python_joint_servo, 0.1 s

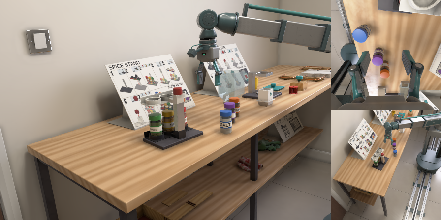R joints 46 103 137 137 0 -102 134, 551 -513 185, 0 0 -100, 1 -100 0, 66. Torso joints 623. Base. Camera 1442 120 391, -69 -67 -27, -68 73 -7
arm.servo_j([0.797, 1.790, 0.137, 0.137, 0.000, -1.785, 2.332])
arm.gripper.move(0.066)
torso.move(0.623)
base.move(0.000, 0.000, 0.000)

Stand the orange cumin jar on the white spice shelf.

arm.servo_j([0.873, 1.779, 0.110, 0.110, -0.001, -1.782, 2.262])
